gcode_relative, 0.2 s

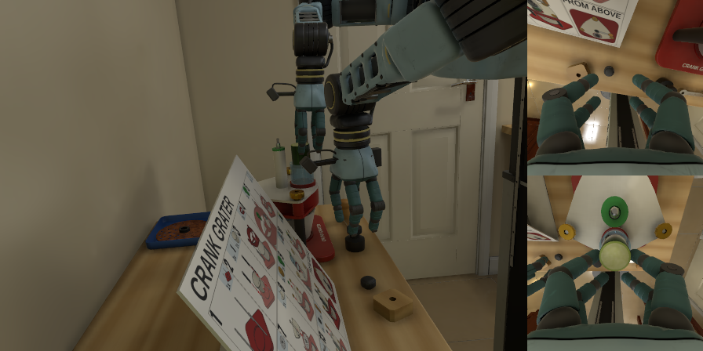R 397 -59 225, 9 0 -100, 0 -100 0, 35, tips 19 -25 131, 19 25 131, -19 17 129, -19 -17 129. L 344 149 129, 0 0 -100, 19 -98 0, 44, tips 18 30 131, 19 -30 131, -19 -29 131, -19 30 131. Base. Camera 480 814 414, 2 -96 -27, -99 0 -10

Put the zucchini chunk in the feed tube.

T1 G91 G1 X-0.2 Y0.6 Z-9.5 A0.0 B0.0 C0.0 S19.9
T2 G91 G1 X0.0 Y0.0 Z0.0 A0.0 B0.0 C0.0 S44.2
